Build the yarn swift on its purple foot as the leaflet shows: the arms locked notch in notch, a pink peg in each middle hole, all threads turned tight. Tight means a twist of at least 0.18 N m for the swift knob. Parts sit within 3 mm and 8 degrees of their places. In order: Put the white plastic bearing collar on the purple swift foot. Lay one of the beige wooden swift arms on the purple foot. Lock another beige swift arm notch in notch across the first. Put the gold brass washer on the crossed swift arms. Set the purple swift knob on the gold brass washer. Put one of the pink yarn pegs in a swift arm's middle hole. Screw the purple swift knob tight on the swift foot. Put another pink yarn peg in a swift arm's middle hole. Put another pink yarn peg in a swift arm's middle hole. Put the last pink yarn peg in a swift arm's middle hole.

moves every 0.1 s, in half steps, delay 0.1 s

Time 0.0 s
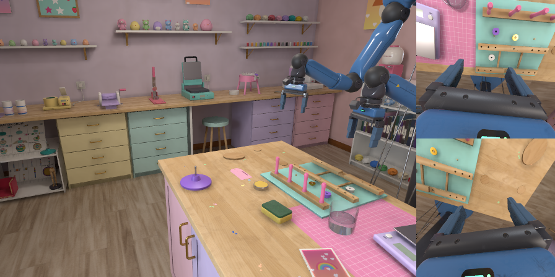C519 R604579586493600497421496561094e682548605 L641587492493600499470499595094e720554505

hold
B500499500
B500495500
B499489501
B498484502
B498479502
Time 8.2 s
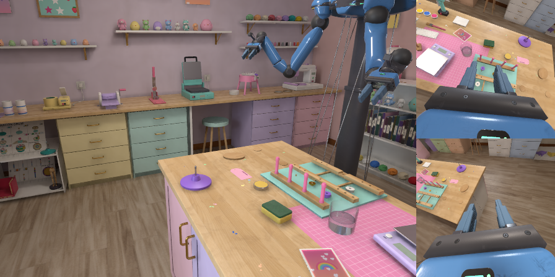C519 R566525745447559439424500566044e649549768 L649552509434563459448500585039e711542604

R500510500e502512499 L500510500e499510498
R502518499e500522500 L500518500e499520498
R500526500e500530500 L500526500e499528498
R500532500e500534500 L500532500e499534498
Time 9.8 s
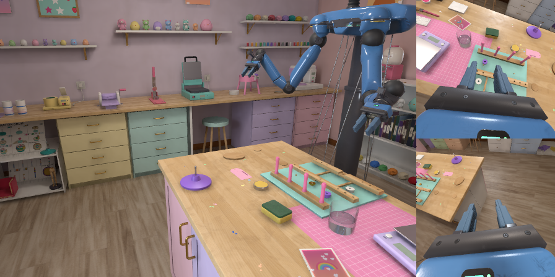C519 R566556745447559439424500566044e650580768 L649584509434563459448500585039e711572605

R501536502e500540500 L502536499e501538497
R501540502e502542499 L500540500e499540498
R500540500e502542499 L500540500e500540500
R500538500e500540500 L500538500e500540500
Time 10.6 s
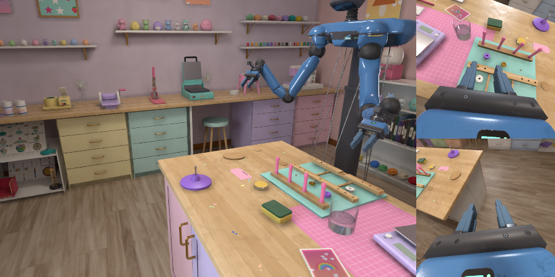C519 R566574745447559439424500566044e650598768 L649602509434563459448500585039e711590605

R500538500e502540499 L501538502e500540500
R500536500e502540499 L501536502e500538500
R503538501e502540499 L500538500e500538500
R503538501e502540499 L500538500e499538498
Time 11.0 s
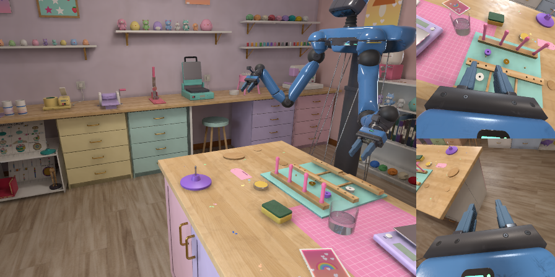C519 R566581745447559439424500566044e650604768 L649609509434563459448500585039e711596605

R500538500e502540499 L500538500e500538500
R500536500e500538500 L500536500e500538500
R500536500e500538500 L500536500e499538498
R500538500e500540500 L500538500e500538500
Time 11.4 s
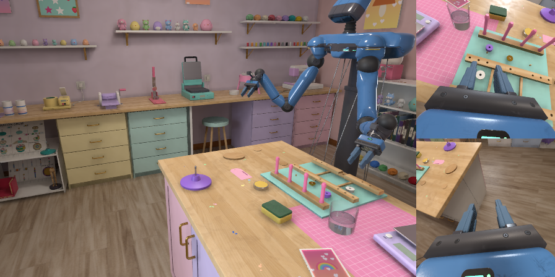C519 R567591745447559439424500566044e650615768 L649619509434563459448500585039e711607605

R500536500e500540500 L502536499e500538500
R500538500e500540500 L502538499e500538500
R500538500e500540500 L500538500e500540500
R500534500e498540501 L501534502e499540498
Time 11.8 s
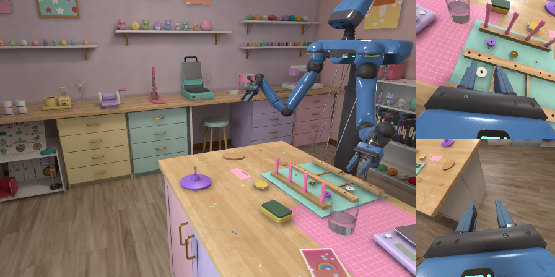C519 R566600745447559439424500566044e650624768 L649627509434563459448500585039e711616605

R500526500e492536503 L501526502e499538496
R500520500e496528501 L500520500e499528496
R501512502e500516500 L500512500e499514498
R501506502 L500504500
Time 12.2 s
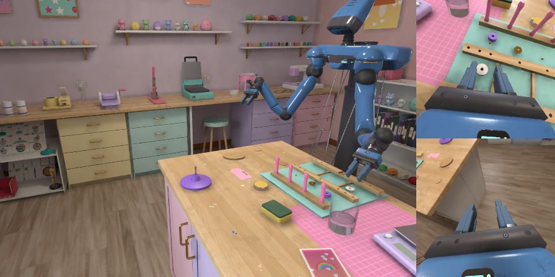C519 R566604745447559439424500566044e649629768 L649632509434563460448500585039e711621604

hold
hold
hold
L496510495
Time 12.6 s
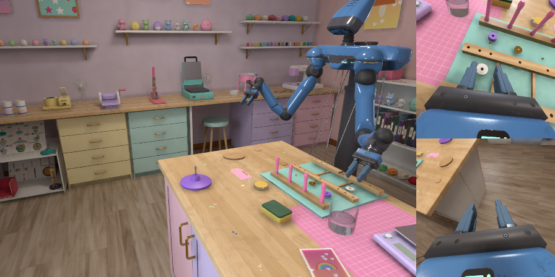C519 R566605745447559439424500566044e649630768 L649632509434563459448500585039e711622604

L493518492500502500500
L489526487
L487532485
L485530488
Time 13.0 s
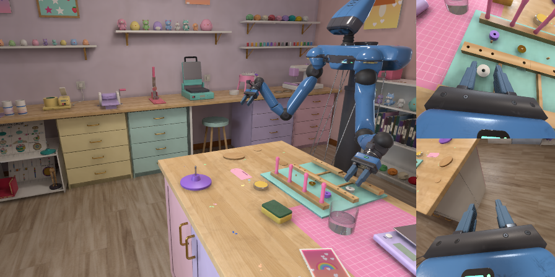C519 R566605745447559439424500566044e649630768 L647638506433563460449500586039e710620603

L487526492
L492518494
L497510497
hold
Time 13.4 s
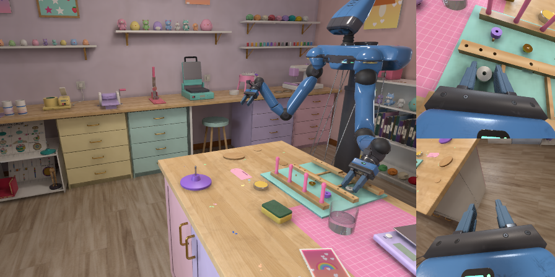C519 R566605745447559439424500566044e649630768 L645642505433563460449500586039e709620602

L500500500
L500500500500500500461
hold
hold
hold
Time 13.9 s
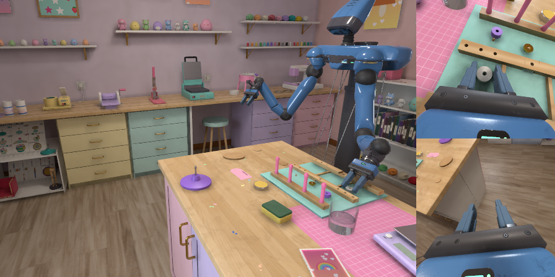C519 R566605745447559439424500566044e649630768 L645642505433563460449500586032e709620602

hold
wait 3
L500488500
L499476503
L495468510
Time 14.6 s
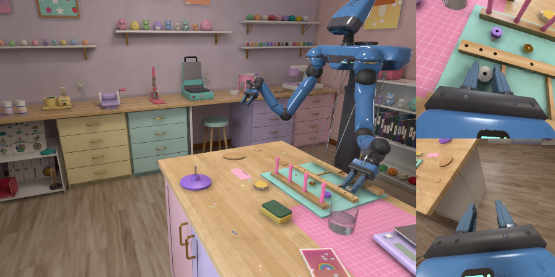C519 R566605745447559439424500566044e649630768 L645640505433563460449500586032e709620602

L489464525500502500500
L477464550500506500500
L466470575500512500500
L454476597500518500500
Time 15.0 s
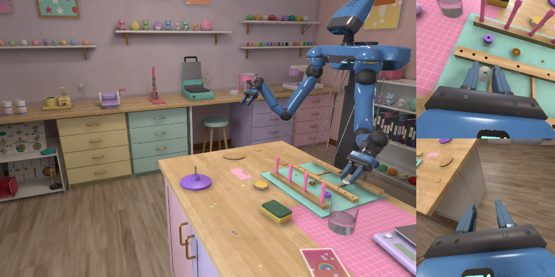C519 R566605745447559439424500566044e649630768 L641633513432563462451500587032e708623607

L447482613500522500500
L445486619502526499500
L444488624503528501500
L444488624501526502500
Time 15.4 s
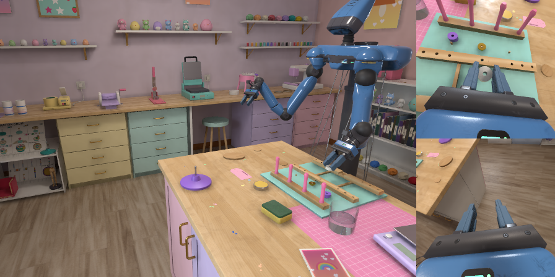C519 R566605745447559439424500566044e649630768 L630629538427563474467500594032e706628618

L444488624500526500500
L442490625502528499500
L444490624502528499500
L444490624501528502500
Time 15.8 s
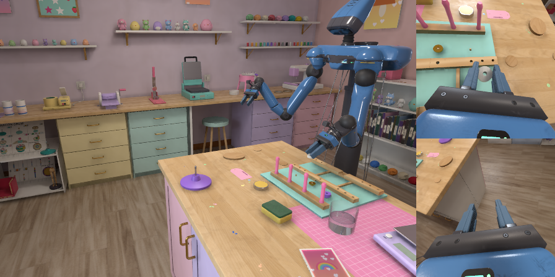C519 R566605745447559439424500566044e649630768 L618626566424563489486500599032e704632627

L444490624501526502500
R502498499 L446490623502526499500
L446490623500526500500
L446492623500528500500
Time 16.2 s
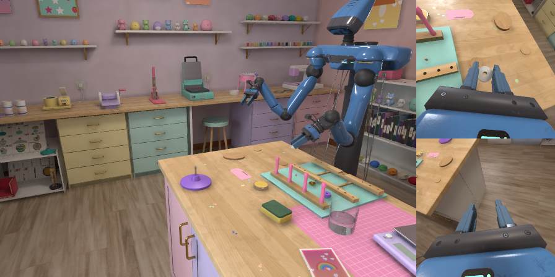C519 R567605745447559439424500566044e649630768 L607624593423563504505500600032e701633635

R500500500 L446490623503528501500
L447490621503526501500
L448490623500526500500
L448490623500526500500
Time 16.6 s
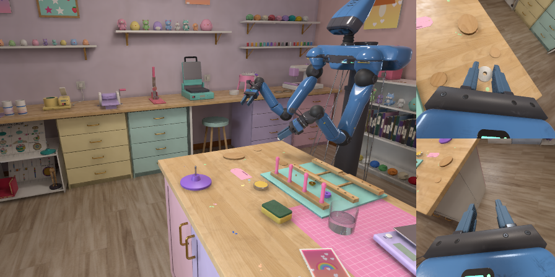C519 R567605745447559439424500566044e649630768 L596622621425563520525500597032e695633641

L447490621500526500500
L447492621501526502500
L448492623501526502500
L450490622502526499500
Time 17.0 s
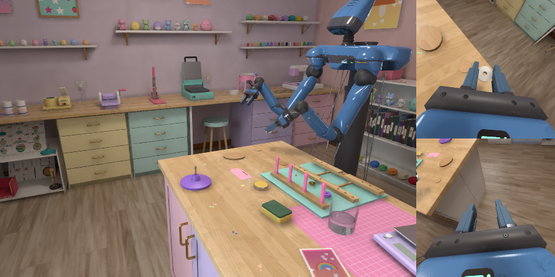C519 R566605745447559439424500566044e649630768 L584621649430563534544500590032e687630647

L449490620502526499500
L447492621501526502500
L449490620501524502500
L453490613500522500500
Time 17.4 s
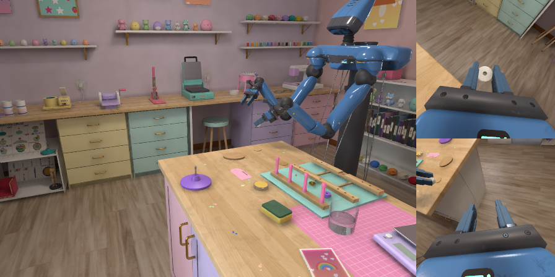C519 R566605745447559439424500566044e649630768 L573619676438563547561500579032e676624654

L456492603500518500500
L465492579501512502500
L477494552501506502500
L487496525
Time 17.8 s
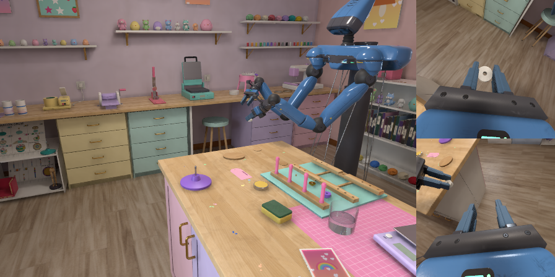C519 R566605745447559439424500566044e649630768 L565617697444563554570500572032e668618661

hold
hold
hold
hold
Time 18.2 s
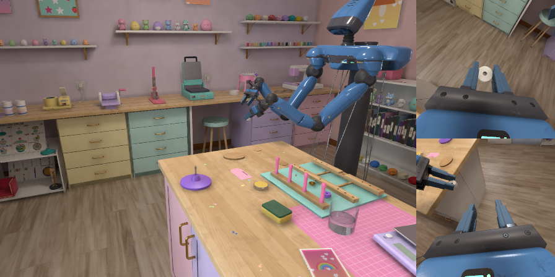C519 R566605745447559439424500566044e649630768 L564617699444563554570500571032e668618661

hold
B500499502
B501496506
B501491512
B502486519
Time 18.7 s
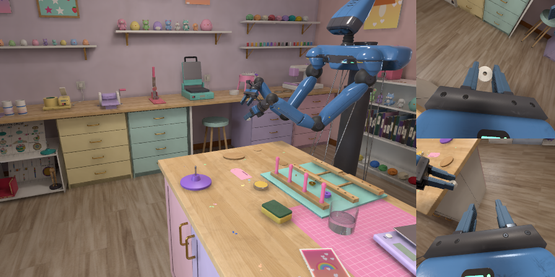C519 R566605743448559438424500565044e648630768 L564617697444563554569500572032e668618661

B503482526
B504477532
B504473538
B505469544
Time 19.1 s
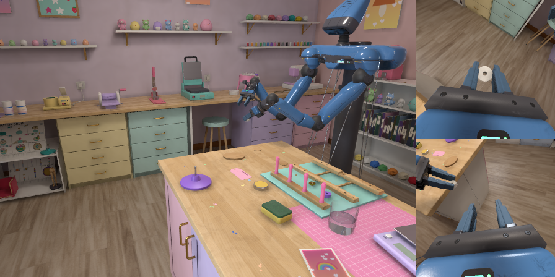C519 R558605736455559433417500556044e637630769 L561617690438563547561500579032e668618665

B506466549
B507462554
B508458560
B509455564
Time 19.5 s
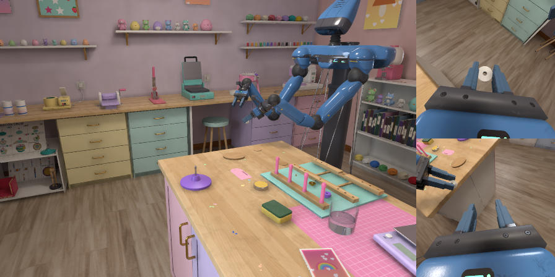C519 R548605722467559427409500542044e620630767 L559617677431563536547500588032e668618670

B510453568
B510450571
B511448575
B511447577
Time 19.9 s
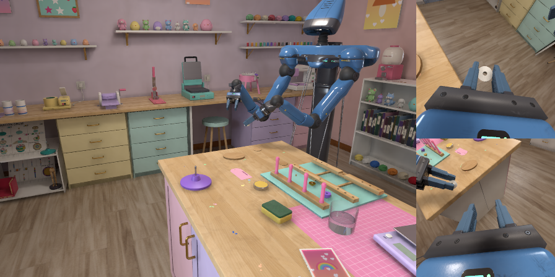C519 R539605704481559422403500524044e604630763 L558617662426563523530500596032e667618675

B512445579
B512443581
B512443582
B512443582
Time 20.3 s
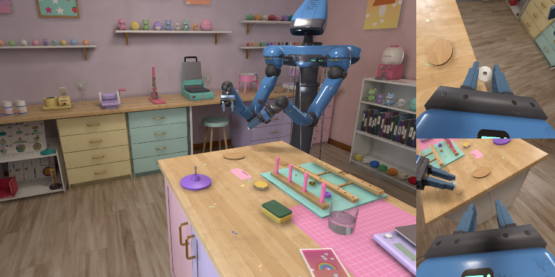C519 R532605678501559419400500499044e581630752 L562617643422563504505500600032e664618682

B512443582
B512443582
B512444581
B512445579
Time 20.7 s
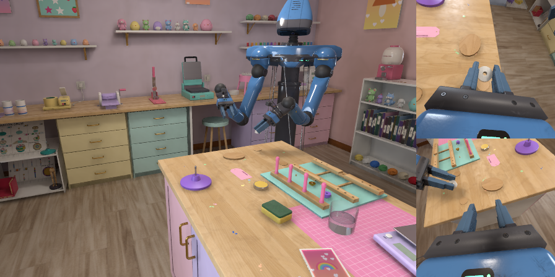C519 R533605648524559423405500470044e557630730 L572617622425563481476500597032e658618690

B511447576
B510448574
B510450571
B509453568
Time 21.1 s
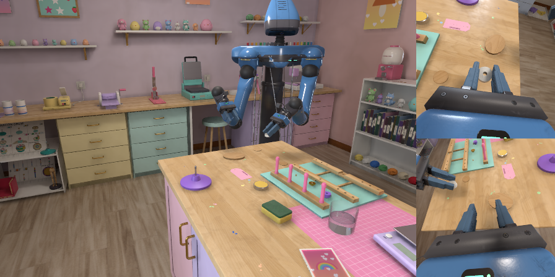C519 R540605625541559431414500449044e545630710 L583617608431563465455500589030e652618694

B509456563
B508459558
B507462554
B506466549
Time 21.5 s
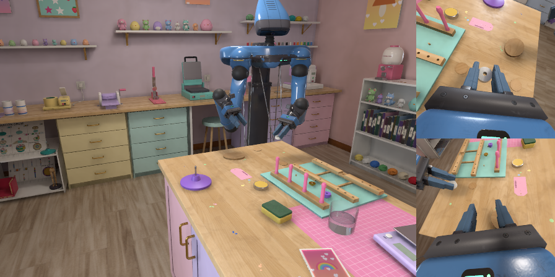C519 R548605609552559438423501436044e539630697 L594617600438563454440500580030e647618696

B505470543
B504474537
B503479531
B503483525
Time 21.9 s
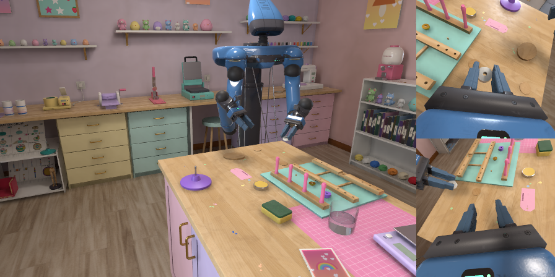C519 R556605598560559446432501426044e536630683 L603617595444563446431500572030e643618697

B502487518
B501491512
hold
B501496501
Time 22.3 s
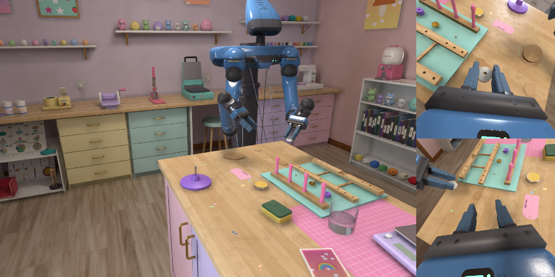C519 R560605594562559449436501423044e535630677 L606617593447563443427500568030e642618697

B501491500
B502483500
B502475499
B503467499
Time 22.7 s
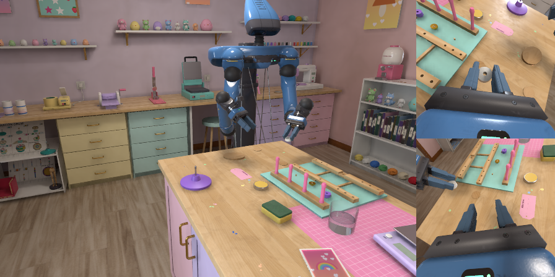C519 R554604592562559449436500423044e529630674 L601617590447563443427500569030e635618694

B504460499
B504454499
B504450499
B505446499
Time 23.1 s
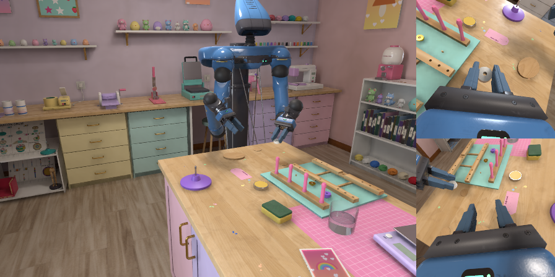C519 R536605583562559448436500423044e511630665 L582617581447563444427500569030e617618685

B506441499
B506438499
B506437499
B506437499
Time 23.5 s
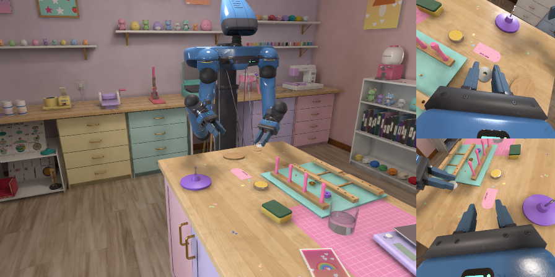C519 R510605570562559448436501424044e486630653 L556617569447563444428500569030e592618673

B506437499
B506439499
B506441499
B506444499
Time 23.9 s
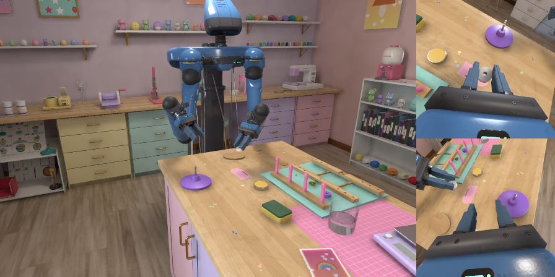C519 R485605558562559448435501424044e461630641 L531617557446563444428500569030e567618660

B505448499
B504454499
B504460500
R503498503498500501500 B503466500
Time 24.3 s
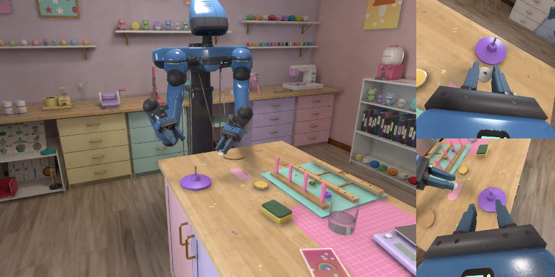C519 R465605549562559448435501424044e442630631 L511617547446563444428500569030e548618651

B502473499
R503498501 B502480499
B502488500
hold
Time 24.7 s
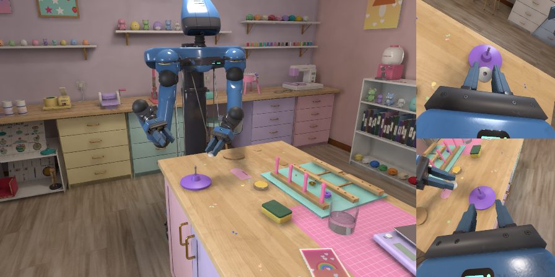C519 R457605544562559448435500424044e433630627 L503617543446563444428500569030e540618646

hold
hold
hold
hold
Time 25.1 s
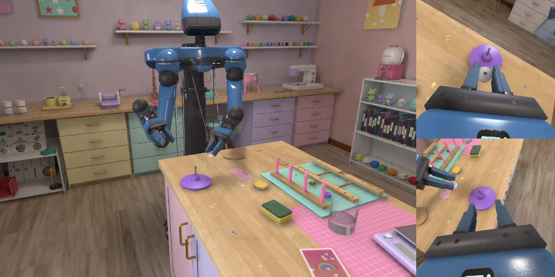C519 R458605545561559447435500424044e433630627 L504617543446563444428500569030e540618646

hold
hold
hold
L491498492500502500500
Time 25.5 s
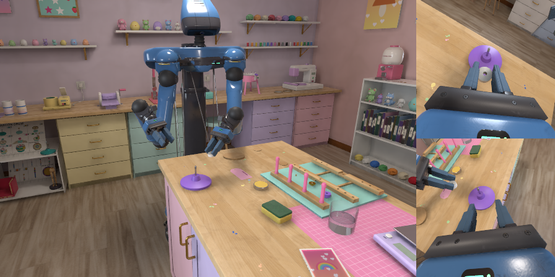C519 R457605545562559447435500424044e433630627 L503617543446563444428500569030e540618646

L479498482500504500500
L468498473500506500500
L465500470500508500500
L470498472500508500500
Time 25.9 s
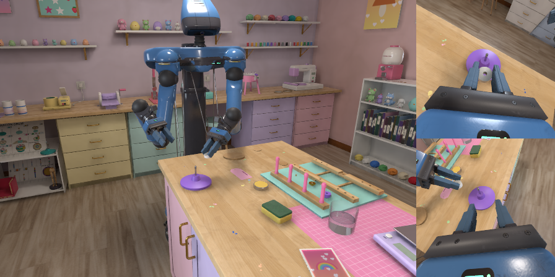C519 R457605545562559447435500424044e433630627 L497617538444563447431500573030e537613641

L479498480500506500500
L488498489
hold
L501498502
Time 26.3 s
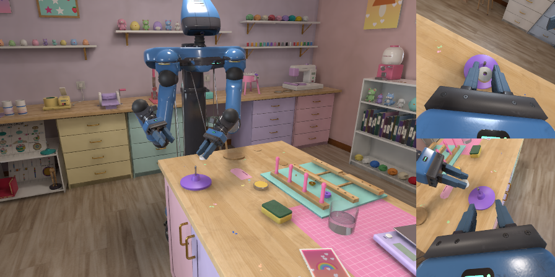C519 R457605545562559447435500424044e433630627 L494617535442563448433500575030e536610639

hold
L499500498
L491500491497500503500
L479500482496500506500
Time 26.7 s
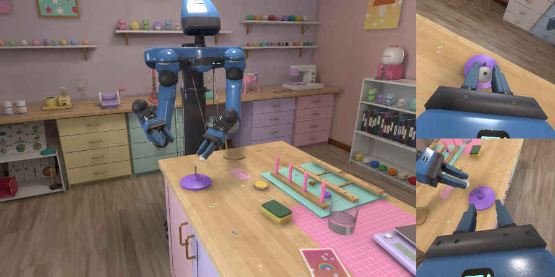C519 R457605545562559447435500424044e433630627 L493617534442563448433500575030e536610639

L472504473494500508500
L467510469491500509500
L473518477492500507500
L485522488494500506500
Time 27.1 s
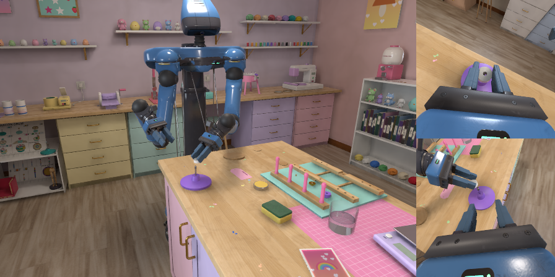C519 R457605545562559447435500424044e433630627 L486620528438556445434500575030e534607637

L494522496
L497520499
L500520500
L500520500
